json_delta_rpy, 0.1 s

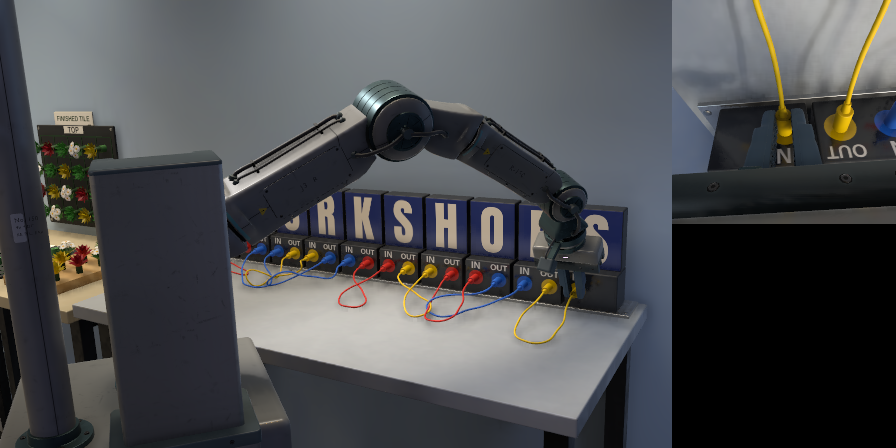R 161 -728 928, 31 -36 -88, 76 66 0, 13. Base. Camera -927 19 1371, 94 -26 -23, -28 -96 -5

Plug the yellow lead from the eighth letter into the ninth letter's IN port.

{"arm": {"position": {"x": -0.4, "y": 0.0, "z": 0.0}, "rotation": {"roll": 0.1, "pitch": 0.2, "yaw": 0.0}, "grip": 0.34}}
